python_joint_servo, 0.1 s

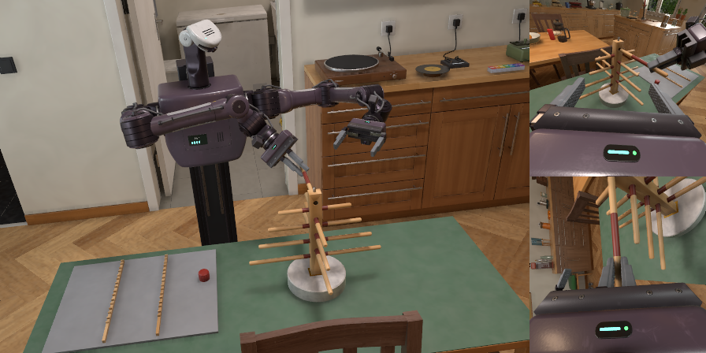R joints 105 -1 -84 97 -60 -28 24, 459 255 1049, 56 59 -58, -7 -67 -74, 10. L joints 109 120 -93 111 -41 49 -112, 430 428 1080, 70 -68 -23, -69 -72 0, 110. Torso joints 628. Base. Camera 1688 -64 1732, -87 14 -48, 20 98 -7
right.servo_j([1.834, -0.025, -1.465, 1.697, -1.041, -0.489, 0.426])
right.gripper.move(0.010)
left.servo_j([1.897, 2.091, -1.619, 1.939, -0.711, 0.847, -1.947])
left.gripper.move(0.110)
torso.move(0.628)
base.move(0.000, 0.000, 0.000)

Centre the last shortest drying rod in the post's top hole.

right.servo_j([1.831, -0.020, -1.468, 1.687, -1.028, -0.483, 0.409])
right.gripper.move(0.000)
